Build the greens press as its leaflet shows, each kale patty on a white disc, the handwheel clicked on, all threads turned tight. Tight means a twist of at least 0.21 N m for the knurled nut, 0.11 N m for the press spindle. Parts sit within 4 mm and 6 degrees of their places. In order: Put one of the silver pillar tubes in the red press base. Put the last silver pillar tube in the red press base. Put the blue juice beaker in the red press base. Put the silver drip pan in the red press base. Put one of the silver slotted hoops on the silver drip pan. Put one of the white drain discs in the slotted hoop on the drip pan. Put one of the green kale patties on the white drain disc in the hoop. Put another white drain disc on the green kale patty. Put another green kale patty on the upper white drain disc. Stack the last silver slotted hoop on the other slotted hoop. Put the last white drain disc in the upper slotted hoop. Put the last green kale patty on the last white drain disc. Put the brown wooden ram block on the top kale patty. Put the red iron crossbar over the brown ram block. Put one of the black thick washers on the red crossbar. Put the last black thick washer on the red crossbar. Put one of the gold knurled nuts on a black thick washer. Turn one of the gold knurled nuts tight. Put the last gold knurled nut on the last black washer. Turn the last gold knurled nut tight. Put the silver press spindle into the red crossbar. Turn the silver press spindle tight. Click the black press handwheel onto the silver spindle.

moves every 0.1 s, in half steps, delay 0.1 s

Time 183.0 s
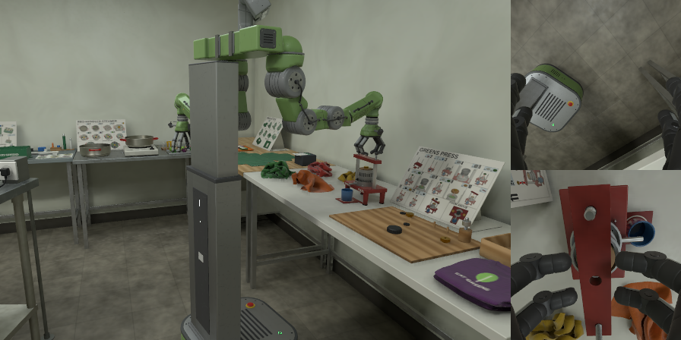C512 R639571683500600502403501476036t519472630i518525630m482525630r482474630e579524635 L405577759500600500537500593126t518574647i518426647m482426647r482574647e454541705

R520500397500556502500
R523522378498566502500i500501500
R523536372498572502500
R521554377498572502500
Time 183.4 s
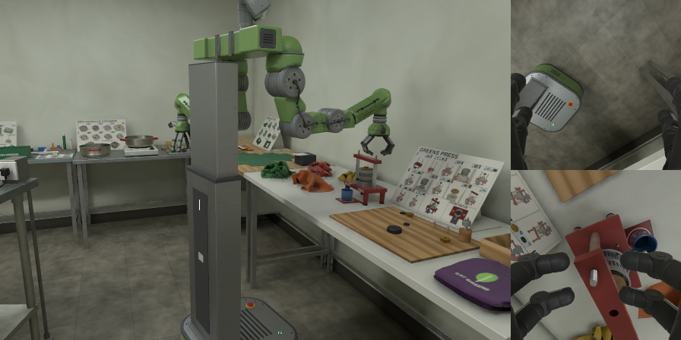C512 R643569664501600502401500512041t519471630i518528630m482529631r482472631e579527625 L405577759500600500537500593126t518574647i518426647m482426647r482574647e454541705

R520570385498568502500
R521580391498564502500
R521584393498562500500
R519586393498562500500
